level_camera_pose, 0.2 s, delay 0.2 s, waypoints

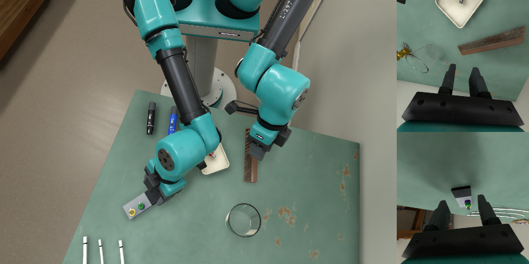R -89 683 131, -34 91 -23, 57 1 -82, 58. L 179 611 221, -4 94 -34, 64 29 71, 30. Camera 1588, 3 92 40, 100 -3 0
R478671283466591477557501418058 L545653305496594466564529571030

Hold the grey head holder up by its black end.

R477672283466591476557500418058
